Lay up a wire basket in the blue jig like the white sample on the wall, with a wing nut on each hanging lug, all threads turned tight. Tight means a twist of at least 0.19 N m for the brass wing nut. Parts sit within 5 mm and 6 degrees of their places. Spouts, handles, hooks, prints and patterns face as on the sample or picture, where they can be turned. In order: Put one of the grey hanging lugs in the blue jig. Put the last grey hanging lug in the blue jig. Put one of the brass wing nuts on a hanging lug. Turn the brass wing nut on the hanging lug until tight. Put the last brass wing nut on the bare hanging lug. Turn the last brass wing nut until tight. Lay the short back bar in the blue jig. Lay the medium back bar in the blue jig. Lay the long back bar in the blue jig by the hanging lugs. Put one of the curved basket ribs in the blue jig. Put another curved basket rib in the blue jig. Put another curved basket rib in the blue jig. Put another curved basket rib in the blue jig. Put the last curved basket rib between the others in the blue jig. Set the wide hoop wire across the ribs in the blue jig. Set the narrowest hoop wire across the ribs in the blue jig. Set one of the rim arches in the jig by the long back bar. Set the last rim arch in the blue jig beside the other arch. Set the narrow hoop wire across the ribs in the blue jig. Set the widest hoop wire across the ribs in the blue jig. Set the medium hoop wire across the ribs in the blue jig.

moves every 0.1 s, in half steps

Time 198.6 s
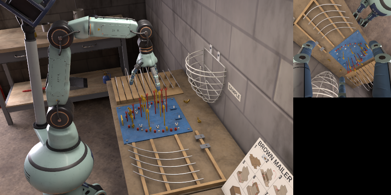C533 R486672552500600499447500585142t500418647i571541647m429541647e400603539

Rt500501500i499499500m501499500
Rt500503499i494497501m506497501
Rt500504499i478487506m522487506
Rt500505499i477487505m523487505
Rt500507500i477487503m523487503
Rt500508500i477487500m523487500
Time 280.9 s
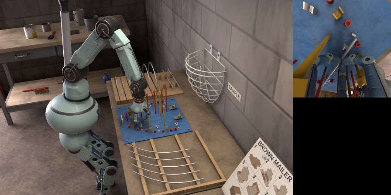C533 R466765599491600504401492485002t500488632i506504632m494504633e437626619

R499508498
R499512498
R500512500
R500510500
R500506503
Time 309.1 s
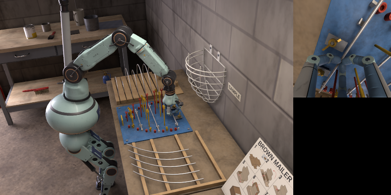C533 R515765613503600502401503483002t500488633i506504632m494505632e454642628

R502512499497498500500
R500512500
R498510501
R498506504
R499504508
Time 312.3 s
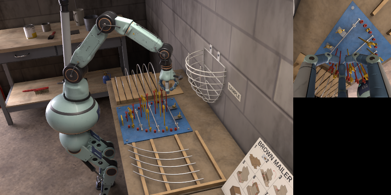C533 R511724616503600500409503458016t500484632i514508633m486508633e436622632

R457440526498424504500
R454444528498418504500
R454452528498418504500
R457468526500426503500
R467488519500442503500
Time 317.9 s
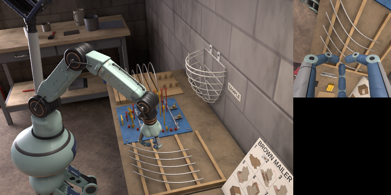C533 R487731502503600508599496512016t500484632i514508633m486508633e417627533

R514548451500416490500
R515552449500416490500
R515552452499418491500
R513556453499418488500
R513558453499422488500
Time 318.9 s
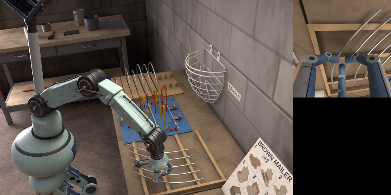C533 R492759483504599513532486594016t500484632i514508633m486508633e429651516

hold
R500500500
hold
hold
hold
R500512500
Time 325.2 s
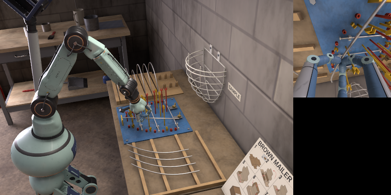C533 R475747582524595522530471591001t500488632i505503633m494505632e409618562

R502556516
R505548504502500499500
R504536499
R503522498
hold
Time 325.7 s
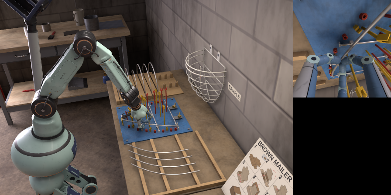C533 R475758584524594523530471591001t500488632i505504632m494505632e417624564

hold
hold
hold
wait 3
R501498502
hold
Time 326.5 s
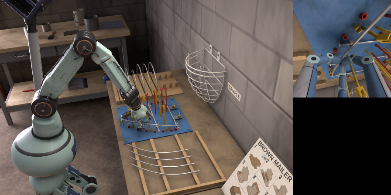C533 R475758584524594523530471591001t500488632i505504632m494505632e417624564

hold
hold
R500498503504502495500
R500498503506504491500
R498496501507504490500
R500498500507504490500
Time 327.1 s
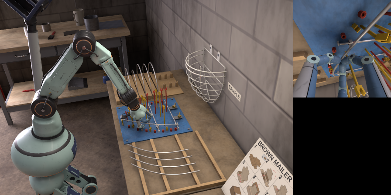C533 R475758585528593525530467589001t500488632i505503632m495505632e416624564

R502506499504504492500
R502514499504504495500
R500520500
R500524500501500502500
R500526500502502506500
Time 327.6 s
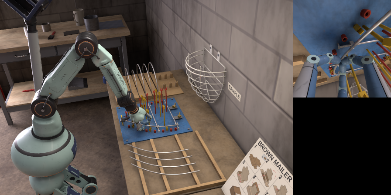C533 R475762585533590528531462587001t500488633i505504632m495505632e419626563

R502522499501502509500
R499518498500502507500
R497516500500502507500t500506496i491495493m507494494
Rt500505497i493496495m505495495
R500502500i493495494m506495495
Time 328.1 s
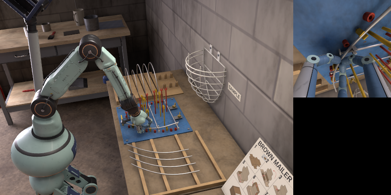C533 R475766584527592528535463586001t500488632i505504632m495505632e422630563

Rt500506497i492495494m507494494
Rt500506496i491495493m508494493
R501496502t500507496i490494492
R501484502499500498500t500507495i490494491m509493492
R501472502499498496500t500508495
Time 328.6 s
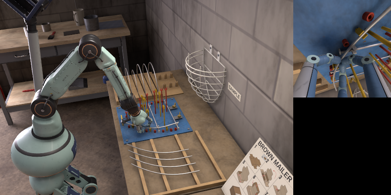C533 R475765585528592528535463586001t500488632i506504633m495505632e421629563

R500466500498498494500
R502464499499498491500
R500468500500498493500
R501476502499498496500
R501486502
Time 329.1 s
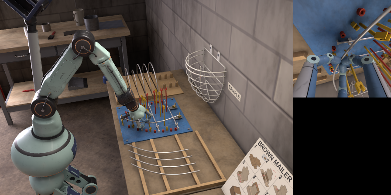C533 R475756585533590528531462587001t500488632i505504633m495505632e415623563

R500496500499500498500
hold
hold
hold
R498508501497500507500
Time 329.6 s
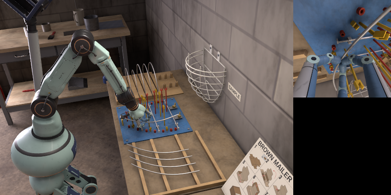C533 R475756585533590527531462587001t500488632i505504633m495505632e415623563

R498516501495502514500
R501522502493502515500
R502522499492500516500
R502524499492500516500
R500526497492502513500
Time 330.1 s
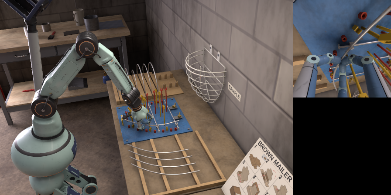C533 R475762585521595521536472589001t500488632i505504633m495505632e419627565

R499528498
R499526498
R498514501499500496500
R498502501498502494500
hold
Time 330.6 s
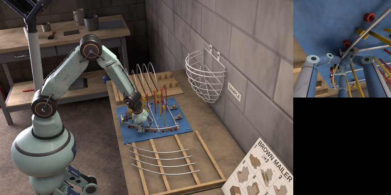C533 R475767584520596519537475589001t500488632i505504633m495505632e422630566

hold
hold
Rt500507496i491495492m508494493
Rt500503498i498498496m502497496
Rt500499500i505502499m495501499
Rt500497500i507504500m492502500
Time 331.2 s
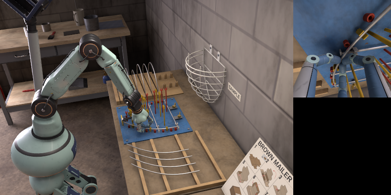C533 R475767584521596518537475589003t500487632i507504632m494505632e422630566

Rt500497501m493502501
hold
hold
hold
hold
R495480496i501500500m499501500
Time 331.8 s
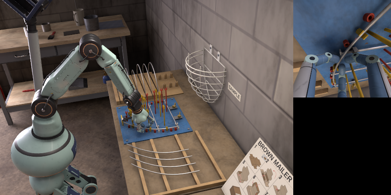C533 R475766584521596518537475589014t500484633i513508633m487507632e422630566

R495458489
R505444469503496500500
R516444444506494501500
R529456417507492503500
R536470400507490503500
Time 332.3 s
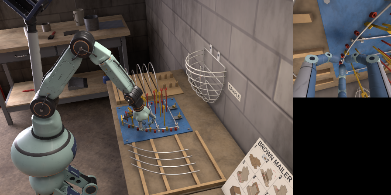C533 R479753570519595523533472590016t500484633i513508633m486508632e416623559

R538482389510488503500
R537486387510488503500
R538488389508490501500
R538492389508490501500
R539496390508490501500
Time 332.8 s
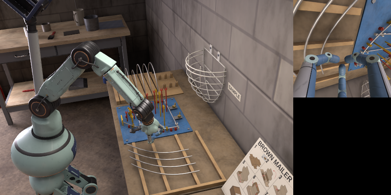C533 R488749540514593534524464590016t500484633i514508633m486508632e421629542

R538498389508488501500
R537502391508488501500
R536504390510490500500
R536506390510490500500
R536510390510490500500
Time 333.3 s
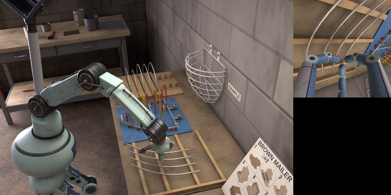C533 R498750510508590543515456588016t500484633i514508633m486508632e429646522

R536514400509492499500
R533518409507492500500
R526522430504494499500
R519528447504496499500
R512532472
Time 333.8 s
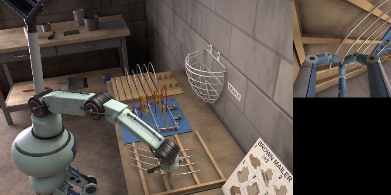C533 R505756490505587549510451586016t500484633i514508633m486508632e434673507

R505534489
R502520499
hold
hold
hold
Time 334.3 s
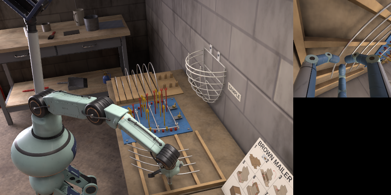C533 R505760489505587549510451586016t500484633i514508633m486508632e434678506

hold
R505512506502498499500
R507522513504498499500
R505528514504498499500
R504526512
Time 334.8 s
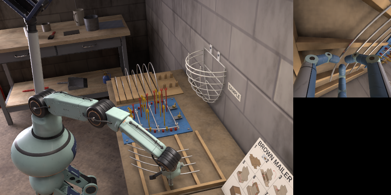C533 R506764492505586551509448585016t500484633i514508633m486508632e435682506

R502522513
R501518512
R502510506
hold
hold
Rt500506500i496498500m504498500
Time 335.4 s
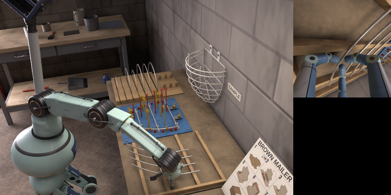C533 R506767493505586551508448585016t500484633i514508633m486508632e435684506

hold
Ri496498500m504497500
Rt500499499i495497500m504497500
Rt500499499m504497500
Ri495496500m505497500
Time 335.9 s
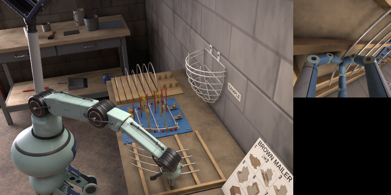C533 R506767493505586551508448585006t500487633i508506634m491506633e435683507

Ri495496499m505497499
Rt500501499i499498498m501499499
Rt500504497i495496495m504497495
hold
Rt500504498
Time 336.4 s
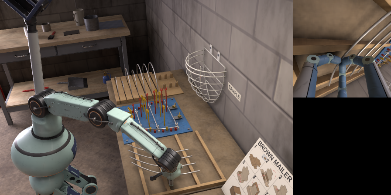C533 R506767493505586551508449585003t500488632i506505632m493505632e435683507

Rm504497497
hold
hold
R501490502498500504500
R501480502493502507500
R501476504490502507500
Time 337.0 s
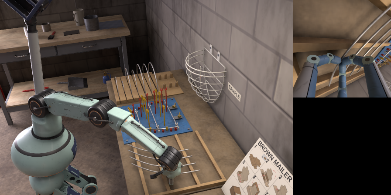C533 R506765493503587549510451586002t500488632i506505633m493505632e436682507

R503476508489502505500t500504498
R504480505485502506500i495496496m505496497
R504484502479502508500t500505498i494495495m506496496
R504488499464500509500t500505497m506495495
R505492496447498509500t500506496i493494493m507495494
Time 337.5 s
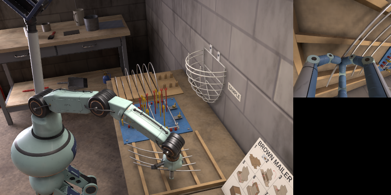C533 R507761494498595531514469594002t500488632i506505633m494505632e437672514

R505492496438498510500i492494493
R505494496437498509500t500507496i492494492m508494493
R506496495437496509500i491493492m509494493
R504496495438496510500t500508495i490493491m510494492
R504498495435496510500m510493492
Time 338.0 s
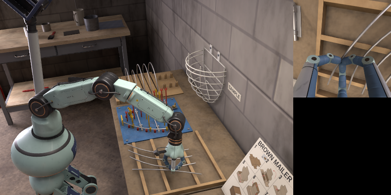C533 R508759491489596475512526596002t500488632i506505633m494505632e440662531

R506502495435496510500
R505506494434498511500
R505508494435498510500
R505510504453500507500
R504510512475502503500
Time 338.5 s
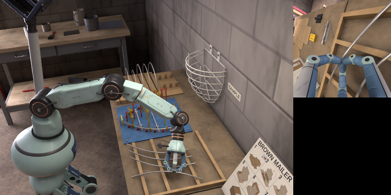C533 R509759488483568429506572569002t500488632i506505633m494505632e446673544

R503508515490504503500
R504504519500506500500
R504506519509508496500
R503508518521508492500
R501510512539508489500
